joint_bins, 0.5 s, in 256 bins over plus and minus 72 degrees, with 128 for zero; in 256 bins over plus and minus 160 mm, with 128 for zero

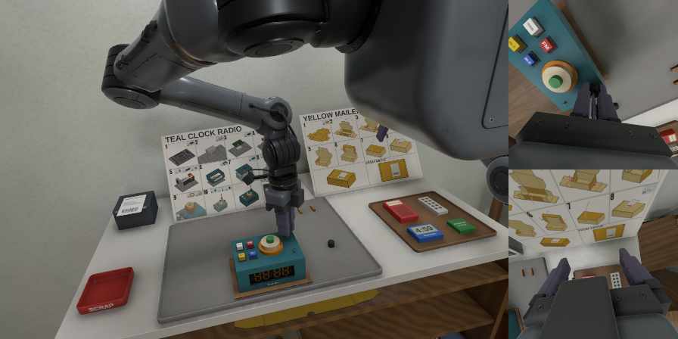R joints 8 -1 4 110 -3 -93 -1, 537 -260 214, 42 0 -91, 0 -100 0, 94. L joints 74 39 -113 117 -65 -26 32, 317 173 103, 0 0 -100, 73 -69 0, 17. Torso joints 680. Base. Camera -278 320 557, 90 -12 -42, -18 -98 -10

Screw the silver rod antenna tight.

128 128 128 128 128 128 128 255 139 123 114 129 138 132 26 0 128 128 128 128
